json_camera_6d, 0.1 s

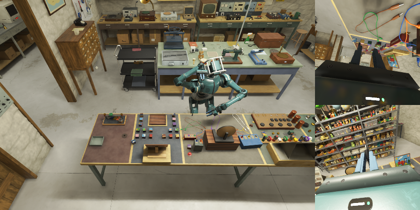R 452 -261 1676, -10 77 -63, -99 -6 9, 11. L 604 112 2019, -74 43 51, -8 71 -70, 31. Base. Camera 2500, -2 -71 -71
{"right": {"position": [0.452, -0.261, 1.676], "rotation": [-0.030, -0.635, -0.772, -0.995, -0.057, 0.086], "gripper": 0.011}, "left": {"position": [0.604, 0.112, 2.019], "rotation": [0.664, 0.562, 0.493, -0.076, 0.707, -0.703], "gripper": 0.031}, "base": [0.000, 0.000, 0.000]}

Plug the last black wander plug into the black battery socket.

{"right": {"position": [0.452, -0.261, 1.676], "rotation": [-0.030, -0.636, -0.772, -0.995, -0.057, 0.086], "gripper": 0.000}, "left": {"position": [0.561, 0.113, 2.037], "rotation": [0.652, 0.603, 0.460, -0.161, 0.702, -0.693], "gripper": 0.031}, "base": [0.000, 0.000, 0.000]}
